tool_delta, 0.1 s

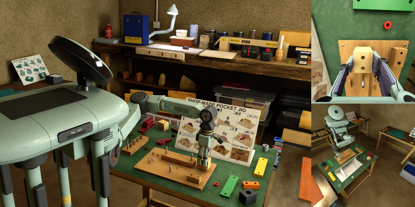R 255 778 1247, -1 100 0, -47 0 -88, 43. Base. Camera 1691, 1 36 93, 100 -2 0

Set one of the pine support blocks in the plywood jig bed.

R500500502500500500491 B500500500
